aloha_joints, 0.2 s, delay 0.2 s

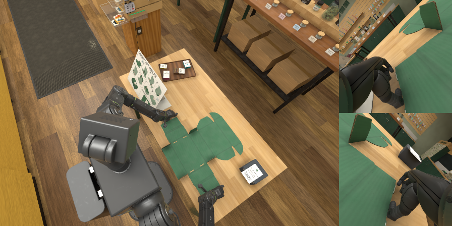R joints 17 53 -68 93 -13 -41 91, 429 -284 8, 10 -1 -99, 99 -10 10, 28, tips 10 12 90, 13 68 92, 5 37 62, -8 34 56, -18 33 50. L joints 20 53 -70 91 -12 -38 91, 439 288 8, 10 1 -99, -99 -7 -10, 29, tips 10 -11 91, 13 -68 91, 5 -37 62, -8 -34 56, -18 -33 50. Torso joints 911. Base. Camera 132 -170 1219, 23 38 -90, 87 -50 1
[0.343, 0.923, -1.219, 1.590, -0.205, -0.671, 1.581, 0.36, 0.010, -0.011, 0.091, 0.013, -0.068, 0.091, 0.005, -0.037, 0.062, -0.008, -0.034, 0.056, -0.018, -0.033, 0.050, 0.300, 0.919, -1.186, 1.624, -0.222, -0.724, 1.592, 0.34, 0.010, 0.012, 0.090, 0.013, 0.068, 0.092, 0.005, 0.037, 0.062, -0.008, 0.034, 0.056, -0.018, 0.033, 0.050, 0.911, 0.000, 0.000, 0.000]

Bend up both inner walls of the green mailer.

[0.380, 0.972, -1.222, 1.763, -0.117, -0.799, 1.517, 0.35, 0.013, -0.011, 0.091, 0.013, -0.067, 0.092, 0.005, -0.037, 0.063, -0.008, -0.034, 0.056, -0.018, -0.032, 0.050, 0.347, 0.966, -1.204, 1.793, -0.137, -0.851, 1.540, 0.36, 0.015, 0.011, 0.090, 0.013, 0.067, 0.091, 0.005, 0.036, 0.062, -0.008, 0.034, 0.055, -0.018, 0.033, 0.051, 0.911, 0.000, 0.000, 0.000]
